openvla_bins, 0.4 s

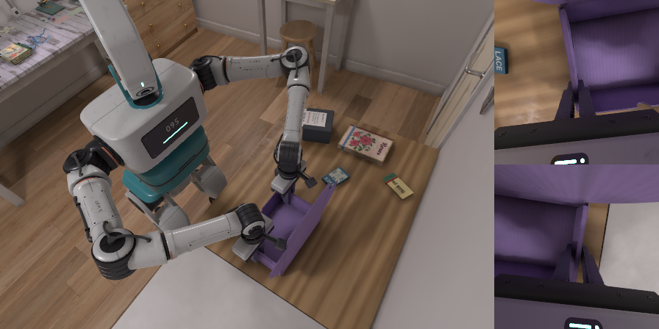R 33 283 926, 10 59 80, -62 67 -41, 20. L 145 118 1036, 10 58 81, -62 67 -41, 9. Base. Camera 1728, -10 -58 -81

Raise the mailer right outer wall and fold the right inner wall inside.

128 126 125 128 128 128 44 129 127 125 128 128 128 43 128 128 128
